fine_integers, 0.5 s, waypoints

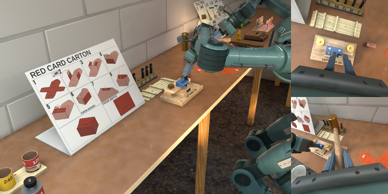R 430 -34 201, 67 35 -66, 46 -89 0, 23. L 471 149 106, 37 -5 -93, -12 -99 0, 22. Base. Camera 38 1268 613, 45 -76 -47, -87 -49 -4
43043,-3380,20144,-26153,-6396,-11938,2295,47122,14903,10648,30531,-1814,5916,2248,0,0,0

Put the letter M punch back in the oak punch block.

43040,-3260,20502,-25963,-6340,-12250,0,47115,14934,10464,30508,-1814,5946,2249,0,-8,-1
